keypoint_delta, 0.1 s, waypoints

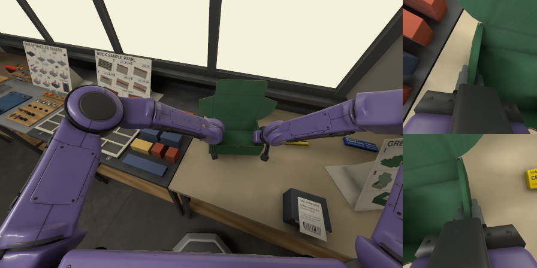R 274 560 437, 3 85 53, 100 0 -5, 13. L 45 561 448, 3 84 54, 100 0 -5, 13. Base. Head 2 50. Camera 1424, 0 76 65, 100 0 0

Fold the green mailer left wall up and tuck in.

R502501499508499500490499501 L502500499490499501509499500 B500500508 E499496
